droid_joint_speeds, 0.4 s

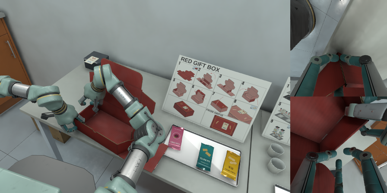R joints 78 11 -57 88 -138 109 126, 550 72 99, 15 48 -86, -2 88 48, 24, tips 0 -14 142, 20 11 146, -20 12 146. L joints 91 35 -87 125 -134 102 110, 448 90 26, 25 -14 -96, 63 78 5, 5, tips 0 13 141, 8 -3 141, -9 -4 142. Torso joints 188. Base. Camera -19 -334 746, 72 17 -67, 28 -96 6

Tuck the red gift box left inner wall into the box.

[0.00, 0.00, 0.00, -0.01, 0.00, 0.00, 0.00, 0.68, 0.000, -0.019, 0.003, 0.000, 0.000, 0.000, 0.000, 0.000, 0.000, 0.00, 0.00, 0.00, 0.00, 0.00, 0.00, 0.00, 0.93, 0.000, 0.000, 0.000, 0.002, -0.003, 0.002, 0.000, -0.002, 0.000, 0.000, 0.000, 0.000, 0.000]
